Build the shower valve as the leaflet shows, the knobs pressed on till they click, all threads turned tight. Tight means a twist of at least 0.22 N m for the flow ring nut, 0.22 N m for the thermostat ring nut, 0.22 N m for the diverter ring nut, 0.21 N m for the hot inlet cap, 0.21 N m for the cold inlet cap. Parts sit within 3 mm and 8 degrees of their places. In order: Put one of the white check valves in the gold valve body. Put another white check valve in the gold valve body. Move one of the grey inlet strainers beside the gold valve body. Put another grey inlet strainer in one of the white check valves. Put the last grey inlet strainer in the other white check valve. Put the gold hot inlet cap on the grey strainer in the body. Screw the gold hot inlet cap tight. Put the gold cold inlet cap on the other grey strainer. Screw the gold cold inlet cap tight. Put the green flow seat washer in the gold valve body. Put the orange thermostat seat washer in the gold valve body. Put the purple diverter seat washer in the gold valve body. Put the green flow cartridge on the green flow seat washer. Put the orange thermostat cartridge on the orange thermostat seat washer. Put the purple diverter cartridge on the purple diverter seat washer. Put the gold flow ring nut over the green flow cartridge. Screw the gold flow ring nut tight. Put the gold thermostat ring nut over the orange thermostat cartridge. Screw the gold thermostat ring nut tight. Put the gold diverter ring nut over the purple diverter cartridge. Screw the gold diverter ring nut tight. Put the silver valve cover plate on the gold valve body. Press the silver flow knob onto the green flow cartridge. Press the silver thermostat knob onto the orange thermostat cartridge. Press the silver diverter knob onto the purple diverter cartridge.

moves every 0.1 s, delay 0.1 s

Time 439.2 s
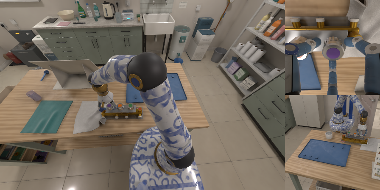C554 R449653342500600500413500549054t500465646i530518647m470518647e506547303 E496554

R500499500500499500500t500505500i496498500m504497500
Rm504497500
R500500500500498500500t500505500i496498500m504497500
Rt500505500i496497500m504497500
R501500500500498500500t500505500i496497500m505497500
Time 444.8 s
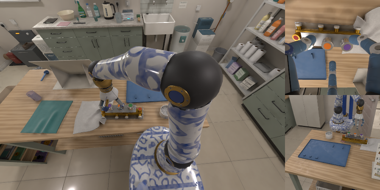C554 R463630330500600500410500544075t500455646i539523647m461523647e522535286 E496554

hold
hold
hold
hold
hold
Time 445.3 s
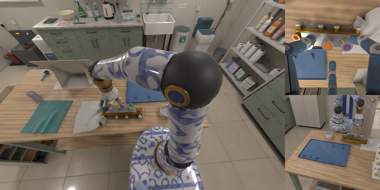C554 R463630330500600500410500544075t500455646i539523647m461523647e522535286 E496554

done
